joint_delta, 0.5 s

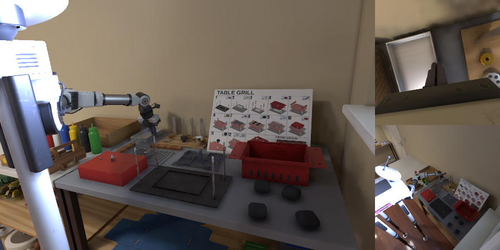R joints -46 89 100 73 98 62 150, 926 111 24, 35 0 -94, 0 -100 0, 3. Torso joints 623. Base. Camera -128 -604 423, 87 42 -28, 41 -91 -6

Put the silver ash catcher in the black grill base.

R483544489571499538401497 B500500500
